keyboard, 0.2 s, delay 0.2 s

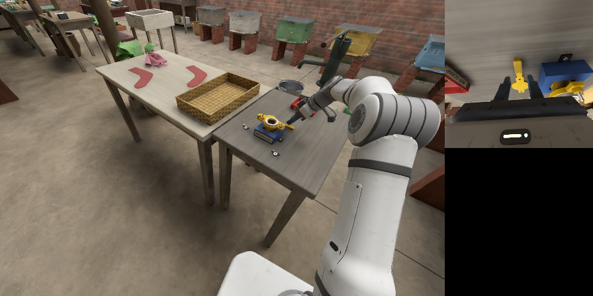R 327 486 656, -38 87 33, -66 0 -75, 36. Base. Camera 536, 0 72 70, 100 0 0

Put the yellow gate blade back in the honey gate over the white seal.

> f5
